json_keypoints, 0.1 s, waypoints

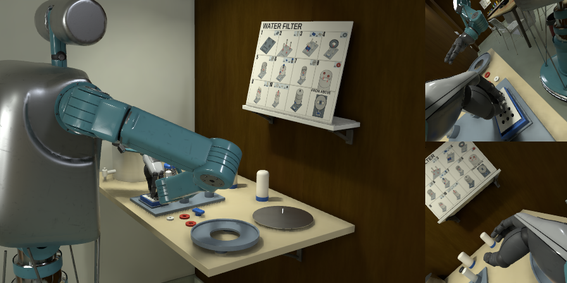R 522 -45 163, 57 81 -14, 82 -58 -4, 36, tips 15 21 124, 23 72 125, 6 72 125. L 439 188 51, -2 -2 -100, -5 100 -2, 1, tips 15 -37 124, 24 -52 125, 7 -53 125. Base. Camera -273 -1287 618, 53 82 -23, 84 -54 1
{"right": {"points": [453.5, -142.0, 179.7, 498.9, -28.4, 164.5, 544.5, -60.7, 162.2], "thumb": [14.9, 21.3, 124.5], "index": [23.5, 72.2, 125.4], "middle": [6.2, 72.0, 125.2]}, "left": {"points": [440.9, 190.2, 170.7, 438.1, 198.4, 50.5, 439.1, 177.4, 50.9], "thumb": [15.3, -36.7, 124.2], "index": [24.3, -52.2, 125.4], "middle": [7.0, -53.0, 124.8]}, "base": [0.0, 0.0, 0.000]}

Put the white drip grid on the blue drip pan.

{"right": {"points": [453.6, -140.9, 179.2, 498.9, -27.4, 163.9, 544.7, -59.8, 161.7], "thumb": [15.3, 21.8, 124.4], "index": [24.4, 72.5, 125.4], "middle": [6.1, 72.1, 125.1]}, "left": {"points": [439.8, 190.4, 169.7, 438.0, 199.9, 49.7, 438.7, 179.9, 49.8], "thumb": [16.8, -52.6, 118.4], "index": [21.9, -44.6, 122.4], "middle": [5.6, -47.8, 122.0]}, "base": [0.1, 0.0, 0.000]}
